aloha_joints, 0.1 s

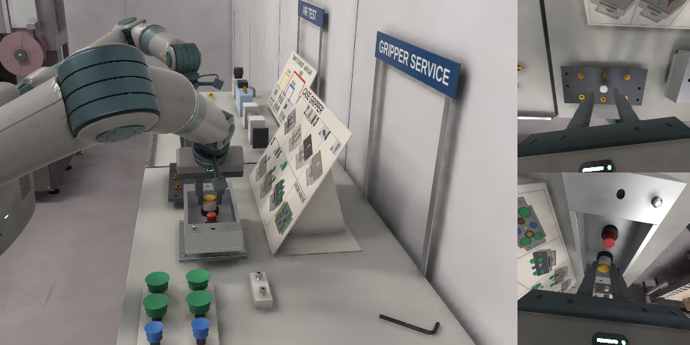R joints 122 24 -121 113 -47 33 -33, 519 56 86, -5 57 -82, -100 -9 0, 28. L joints 123 60 -110 128 -72 87 -99, 453 303 88, 0 0 -100, 27 -96 0, 46. Torso joints 598. Base. Camera 571 -1010 584, 5 92 -38, 100 -5 1
[2.146, 1.045, -1.922, 2.241, -1.262, 1.521, -1.734, 0.36, 2.125, 0.416, -2.114, 1.966, -0.829, 0.573, -0.577, 0.22, 0.598, 0.000, 0.000, 0.000]

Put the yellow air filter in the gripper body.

[2.146, 1.045, -1.922, 2.241, -1.262, 1.521, -1.734, 0.36, 2.119, 0.411, -2.122, 1.968, -0.838, 0.560, -0.574, 0.15, 0.598, 0.000, 0.000, 0.000]
